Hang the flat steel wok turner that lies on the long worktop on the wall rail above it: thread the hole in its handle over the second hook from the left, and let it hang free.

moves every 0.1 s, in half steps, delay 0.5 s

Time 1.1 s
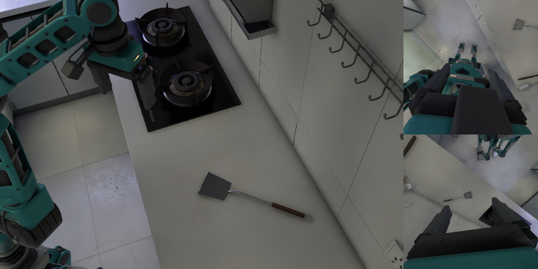C552 R454648391500600500411500546094e391629376 L376648428500600500589500454094e312629420

hold
R500504500 L500504500
R500516500e500516500 L500516500e500516500
R500532500e500534500 L500532500e500534500
R500544500e499542502 L500544500e497542500
R500550500e496542502 L500550500e493540502
R500548500e496540502 L500548500e496540502
R500540500e500540500 L500540500e500540500
R500538500e500540500 L500538500e500540500
R500538500e500540500 L500538500e500540500
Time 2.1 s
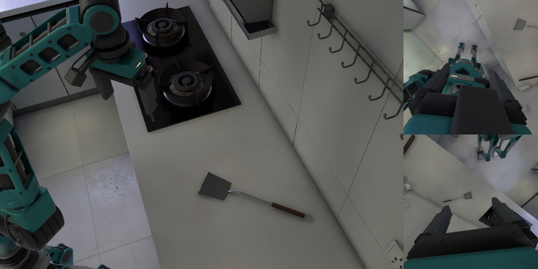C552 R454654391500600500411500546094e391632376 L376654428500600500589500454094e311633420

R500538500e501540498 L500538500e500540500
R500536500e501540498 L500536500e503540500
R500530500e507538498 L500530500e507540498
R500516500e507526498 L500516500e507528498
hold
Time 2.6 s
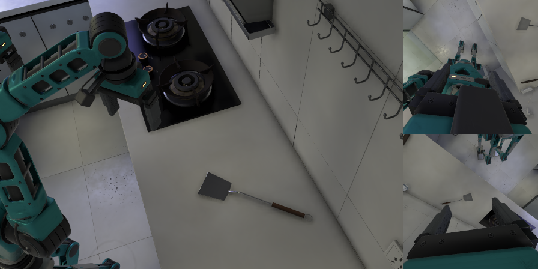C552 R454666391500600500411500546094e390644376 L376666427500600500589500454094e310644420

hold
hold
hold
R516520503498492499500
R533540504494482498500e510506519
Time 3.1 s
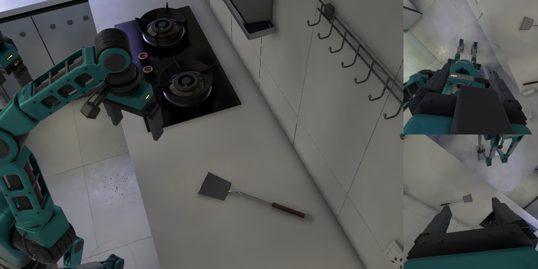C552 R454673391500600500411500546094e391654376 L376673428500600500589500454094e312654420

R550558505490476497500e519510531
R562570507488470496500
R566576508488466496500e529514531
R566578508488466496500e532518537
R568578509488466496500
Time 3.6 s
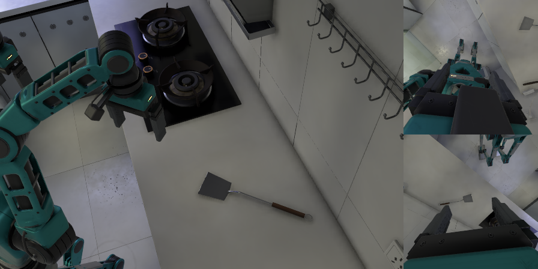C552 R456676392501600499409501542094e391654376 L375673427500600500589500454094e312654420

R569578507489466494500
R569576507489466494500e537522533
R568576509488466496500e541526536
R568578509488466496500e544524525
R569578507489466494500e546524517
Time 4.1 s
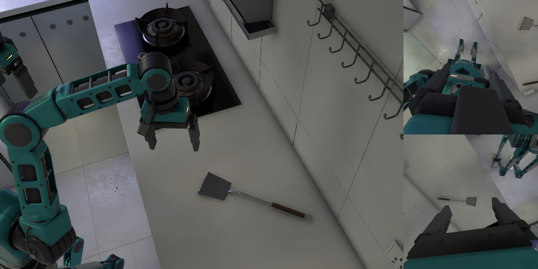C552 R473696393506599489401507512094e399658385 L376673428500600500589500454094e312654420

R569578507489466494500e547526515
R569576510488466496500e550528515
R568576512488466496500e551532513
R569576510489466494500e551536513
R569576510489466494500e552540512
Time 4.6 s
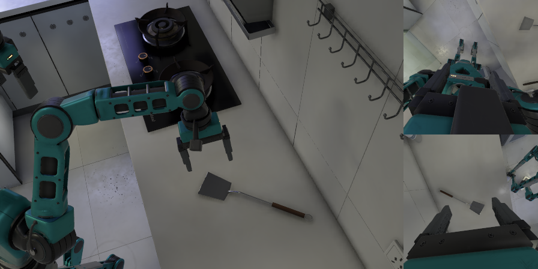C552 R492718395515597481403510478094e411664392 L376673428500600500589500454094e312654420

R568576512489466494500e554542510
R570578513489466494500
R571576511489464494500e550560515
R569576510488464496500e547568515
R568576512488466496500e547574512
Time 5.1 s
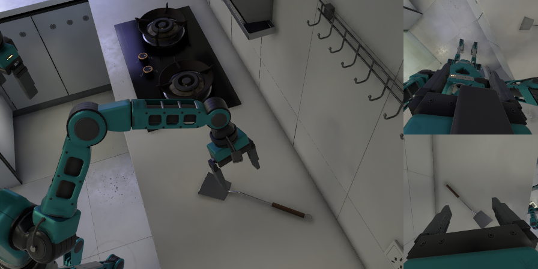C552 R512739398526594477416510447094e425672396 L376673428500600500589500454094e312654420

R568574514489466494500e546576507
R565570512489468494500e542578503
R554558510493474496500e534568497
R539542509495480496500e527552496
R521522506e510530500
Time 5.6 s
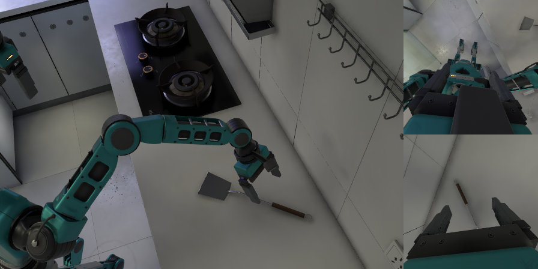C552 R531761400537590477439505421094e440688400 L376673428500600500589500454094e312654420

R507508504
R502500501500498500500
hold
hold
hold
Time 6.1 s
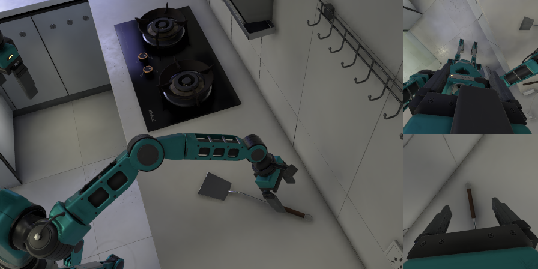C552 R545777402545587480460500409094e451707400 L376673427500600500589500454094e312654420

R502516501500500500484
R504534501500500500460
R507552498500500500460
R508562496501500498460e510552503
R507560498501500498460
R504554501500500500462
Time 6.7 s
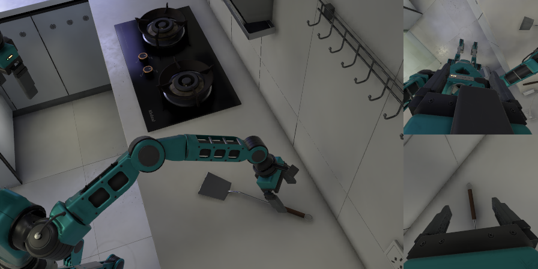C552 R546777402546587480461500408094e451709400 L376673428500600500589500454094e312654420

R502544501
R500534500
R500516500
R500504500
hold
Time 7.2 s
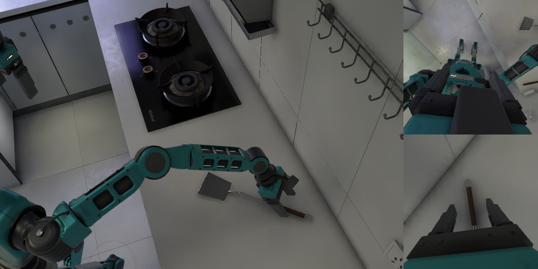C552 R547791402546587480461500408065e453720400 L376673428500600500589500454094e312654420

R500500500500500500464
hold
hold
hold
hold
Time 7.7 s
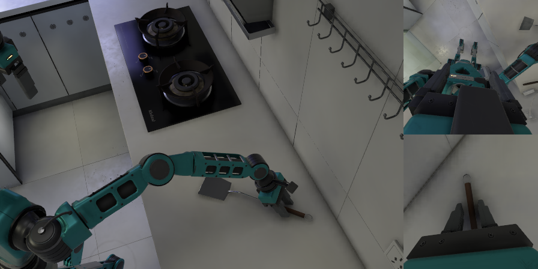C552 R548798402546587480460500408036e454726399 L376673428500600500589500454094e312654420

hold
hold
hold
R500490500
R500476500
R500456500
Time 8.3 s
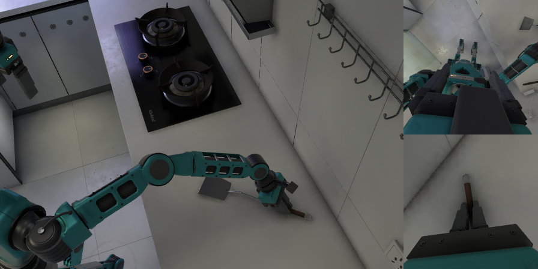C552 R548798402546587480460500408014e454726399 L376673428500600500589500454094e312654420

R500440500
R497438500
R497448500
R500468500
R500488500
hold
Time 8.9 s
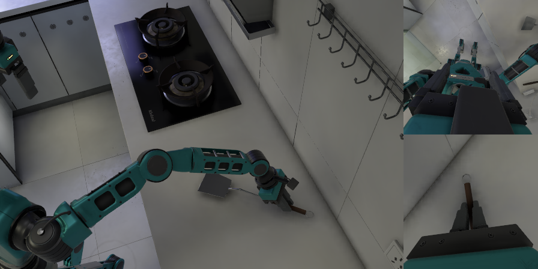C552 R548791402546586480461500408014e454722399 L376673428500600500589500454094e312654420

R500498500
hold
R499486502501498498500
R496462505501496493500
R493432512499494489500
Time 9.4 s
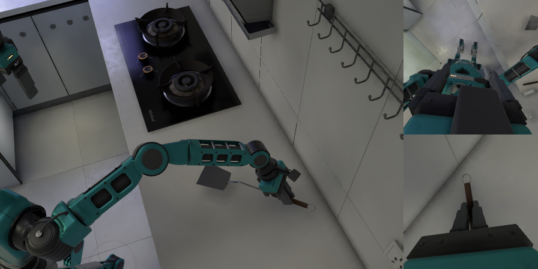C552 R548782402546586480460500408014e452715400 L376673428500600500589500454094e312654420

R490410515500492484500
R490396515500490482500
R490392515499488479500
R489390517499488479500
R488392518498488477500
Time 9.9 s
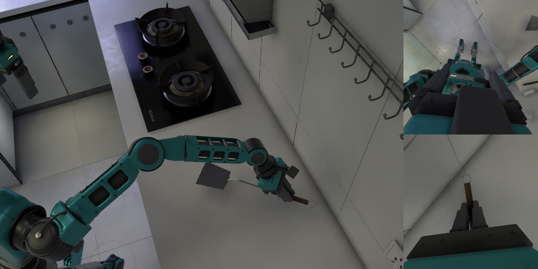C552 R547776403550584481463502407014e450712401 L376673428500600500589500454094e312654420

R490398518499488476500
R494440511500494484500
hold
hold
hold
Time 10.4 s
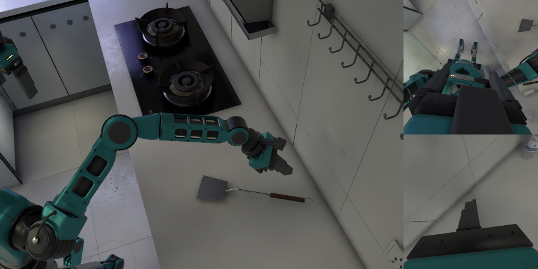C552 R544747408568573487474507404000e437694406 L376673428500600500589500454094e312654420

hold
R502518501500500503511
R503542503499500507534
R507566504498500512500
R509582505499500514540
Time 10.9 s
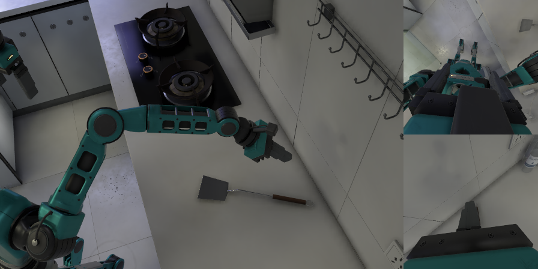C552 R544736409575566490479509403000e430688407 L376674428500600500589500454094e312654420

R509592505497498516540
R509596505496498517540
R508594506496500517540
R506586505497500516540
R506568502498500512540
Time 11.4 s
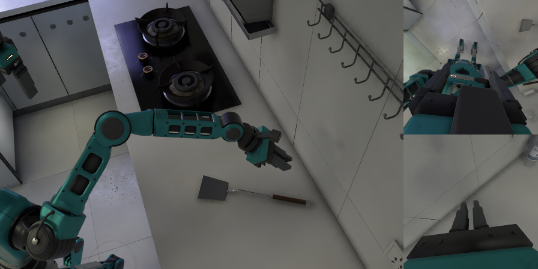C552 R544747410570571489478507403020e434692408 L376673428500600500589500454094e312654420

R504546501499500507534
R503524503
R502508501500500503500
hold
hold
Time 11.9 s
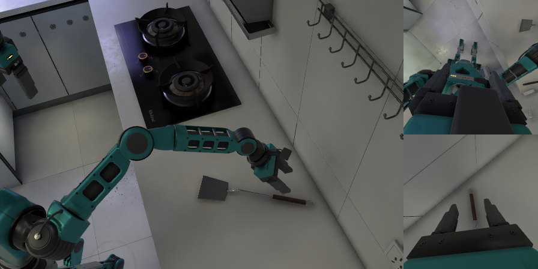C552 R547772411558580487478501403065e444707406 L376673428500600500589500454094e312654420

R500516500501500498484
R503534500501500498460
R504552501500500500461
R507564501500498500460
R506562499500498500467
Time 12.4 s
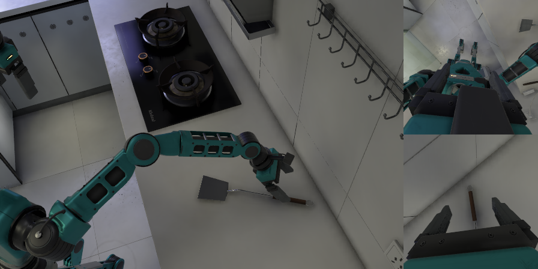C552 R547777412556582487478500403094e447712405 L376673428500600500589500454094e312654420

R503552500500500500472
R502542501
R500534500
R500520500
hold
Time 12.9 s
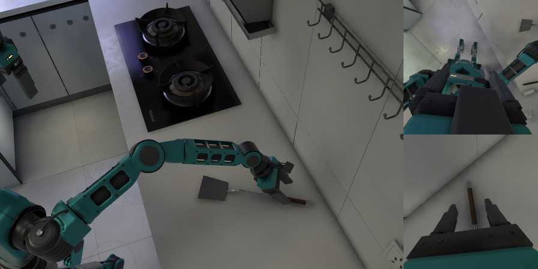C552 R548789412556582488478500402059e449719405 L376673428500600500589500454094e312654420

hold
R499498502500500500464
hold
R500500500
hold
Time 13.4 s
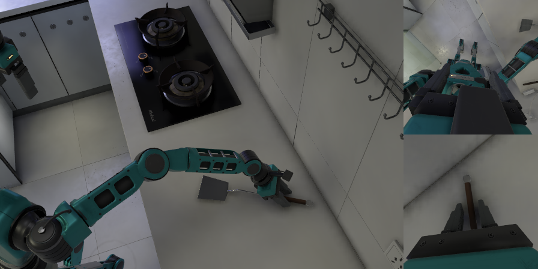C552 R549798412556582488478500402036e451727403 L376673428500600500589500454094e312654420

hold
hold
R500498500
R500484500
R500464500
R499446502e498454499
